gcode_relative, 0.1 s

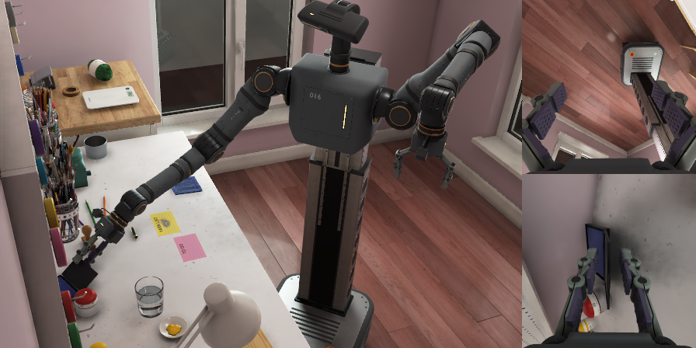R 650 -570 50, 71 -38 -59, -55 23 -81, 29. L 402 337 454, 0 0 -100, 0 -100 0, 106. Camera 1808 466 1346, -78 -31 -55, -39 92 3

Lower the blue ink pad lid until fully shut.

T1 G91 G1 X0.5 Y-0.1 Z-0.2 A-0.1 B-0.3 C-0.1 S28.8
